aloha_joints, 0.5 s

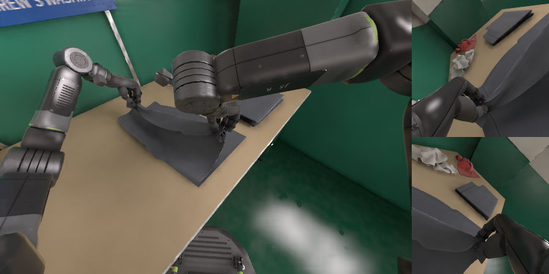R joints 128 11 -101 109 -95 99 -54, 448 -10 143, 0 0 -100, 85 -53 0, 0, tips 13 42 124, 20 54 126, 5 55 126, -13 48 121, -27 49 110. L joints 71 42 -28 73 71 -87 -27, 626 335 84, -1 0 -100, -77 64 1, 1, tips 16 -37 125, 22 -53 126, 4 -52 125, -13 -47 122, -28 -48 110. Torso joints 179. Base. Head 3 42. Camera 160 7 454, 62 4 -78, 5 -100 -1
[1.238, 0.740, -0.497, 1.266, 1.246, -1.510, -0.465, 0.01, 0.016, -0.037, 0.125, 0.022, -0.053, 0.126, 0.004, -0.052, 0.125, -0.013, -0.047, 0.122, -0.028, -0.048, 0.110, 2.232, 0.189, -1.762, 1.911, -1.655, 1.724, -0.935, 0.00, 0.013, 0.042, 0.124, 0.020, 0.054, 0.126, 0.005, 0.055, 0.126, -0.013, 0.048, 0.121, -0.027, 0.049, 0.110, 0.179, 0.000, 0.000, 0.000, 0.054, 0.732]

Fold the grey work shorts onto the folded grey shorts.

[1.238, 0.682, -0.522, 1.199, 1.211, -1.454, -0.498, 0.00, 0.019, -0.071, 0.108, 0.019, -0.033, 0.117, 0.004, -0.044, 0.121, -0.012, -0.047, 0.122, -0.028, -0.048, 0.110, 2.148, 0.252, -1.857, 1.914, -1.787, 1.645, -0.962, 0.00, 0.019, 0.072, 0.108, 0.019, 0.035, 0.117, 0.005, 0.046, 0.121, -0.012, 0.048, 0.122, -0.027, 0.049, 0.110, 0.179, 0.000, 0.000, 0.000, 0.054, 0.732]
